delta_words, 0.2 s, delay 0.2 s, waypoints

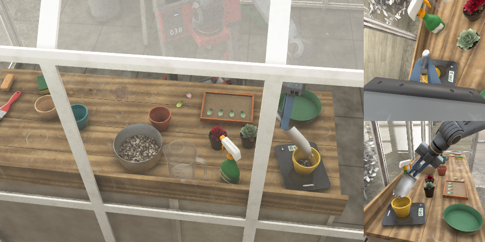R 316 1307 1057, -19 73 -65, 0 67 75, 17. Camera 1522, -3 77 64, 100 4 0

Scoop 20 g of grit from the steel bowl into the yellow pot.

R left 2 down 19 away 27 tipaway 3 cw 19 tipright 17 close 17
